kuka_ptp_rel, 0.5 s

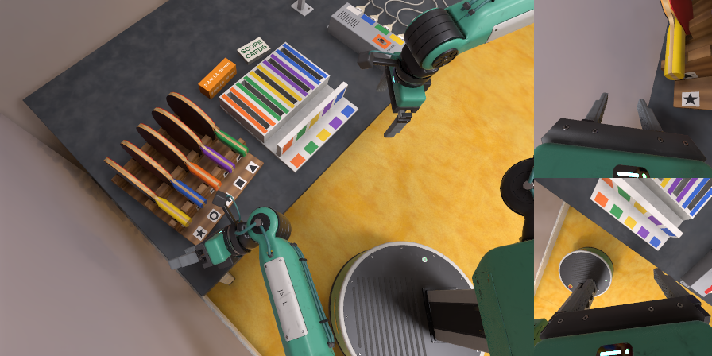R joints 30 132 -28 133 123 -73 17, 305 -472 215, 0 0 -100, 0 -100 0, 110. L joints 87 -13 -98 61 26 -85 28, 758 -165 123, 88 21 -43, -30 -46 -84, 55. Torso joints 508. Camera 594 -85 828, -3 -35 -94, -100 2 2

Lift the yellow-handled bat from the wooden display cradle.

L: PTP_REL {A1 0.65, A2 -1.70, A3 -8.86, A4 4.36, A5 -10.89, A6 3.20, A7 -1.36}
